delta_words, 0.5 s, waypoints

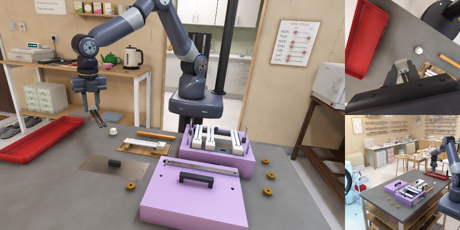R -290 281 690, -2 100 5, 82 -1 57, 30. Base. Camera 1290, 2 39 92, 100 -6 0

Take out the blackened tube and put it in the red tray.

R left 116 down 30 away 35 tipaway 1 cw 33 tipleft 1 close 16
